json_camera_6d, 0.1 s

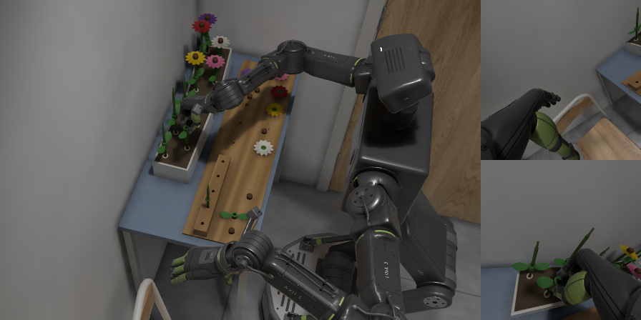R -164 -100 1723, -26 70 66, -69 -62 38, 5, tips 16 32 124, 16 59 126, 7 45 64, -10 42 58, -21 41 52. L -83 261 1283, -5 60 80, 97 23 -11, 96, tips 15 12 123, 21 -106 124, 4 -106 125, -13 -107 122, -28 -104 102. Base. Camera 2254, 5 -60 -80
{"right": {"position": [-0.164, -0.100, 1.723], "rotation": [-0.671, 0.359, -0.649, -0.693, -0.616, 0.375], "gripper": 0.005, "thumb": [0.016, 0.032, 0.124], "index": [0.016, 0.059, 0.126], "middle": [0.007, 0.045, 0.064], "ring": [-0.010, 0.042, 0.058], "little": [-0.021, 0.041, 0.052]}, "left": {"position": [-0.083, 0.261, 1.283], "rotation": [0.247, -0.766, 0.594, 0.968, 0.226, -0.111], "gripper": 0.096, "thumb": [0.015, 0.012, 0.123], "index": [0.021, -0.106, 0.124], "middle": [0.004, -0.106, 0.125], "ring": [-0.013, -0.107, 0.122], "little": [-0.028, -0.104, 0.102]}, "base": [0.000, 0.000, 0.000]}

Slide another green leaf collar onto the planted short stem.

{"right": {"position": [-0.164, -0.097, 1.726], "rotation": [-0.668, 0.362, -0.650, -0.696, -0.613, 0.373], "gripper": 0.000, "thumb": [0.017, 0.039, 0.122], "index": [0.017, 0.051, 0.124], "middle": [0.007, 0.044, 0.064], "ring": [-0.011, 0.043, 0.058], "little": [-0.021, 0.040, 0.053]}, "left": {"position": [-0.083, 0.261, 1.283], "rotation": [0.247, -0.766, 0.593, 0.968, 0.226, -0.112], "gripper": 0.096, "thumb": [0.015, 0.012, 0.123], "index": [0.021, -0.106, 0.124], "middle": [0.004, -0.106, 0.125], "ring": [-0.013, -0.107, 0.122], "little": [-0.028, -0.104, 0.102]}, "base": [0.000, 0.000, 0.000]}
